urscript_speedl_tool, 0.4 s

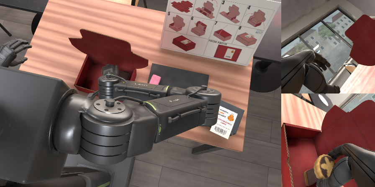R -123 882 335, 14 99 4, -29 0 96, 54, tips 12 9 105, 20 79 106, 5 72 105, -8 36 47, -18 35 43. L -439 798 413, 39 70 59, -47 71 -53, 48, tips 13 -9 104, 17 -69 106, 3 -70 105, -10 -70 102, -23 -72 92. Base. Camera 1812, -1 95 30, 100 1 0

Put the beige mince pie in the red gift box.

speedl(in_tool([0.166, 0.103, 0.005, 0.00, 0.00, 0.02]), a=5) # right
rq_move(132) # right
set_thumb([0.000, 0.000, 0.000]) # right
set_index([0.000, 0.000, 0.000]) # right
set_middle([0.000, 0.000, 0.000]) # right
set_ring([0.000, 0.000, 0.000]) # right
set_little([0.000, 0.000, 0.000]) # right
speedl(in_tool([-0.002, 0.001, 0.000, 0.00, 0.00, 0.00]), a=5) # left
rq_move(104) # left
set_thumb([0.000, 0.000, 0.000]) # left
set_index([0.000, 0.000, 0.000]) # left
set_middle([0.000, 0.000, 0.000]) # left
set_ring([0.000, 0.000, 0.000]) # left
set_little([0.000, 0.000, 0.000]) # left
set_base([0.000, 0.000, 0.000])
